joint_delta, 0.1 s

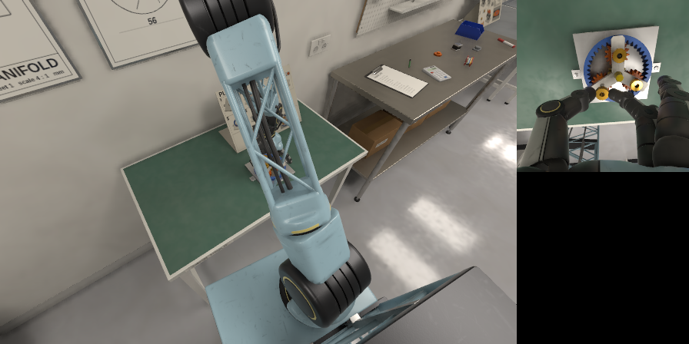R joints -11 36 -31 124 37 28 40, 569 -142 86, 1 -2 -100, 2 -100 2, 20, tips 0 -24 175, 30 100 174, 0 19 177, -30 99 175. Torso joints 574. Camera 7 170 868, 55 -27 -79, -44 -90 0

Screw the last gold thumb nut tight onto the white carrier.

R505505506501505493497485t500509497i500500500m500487496r500500500
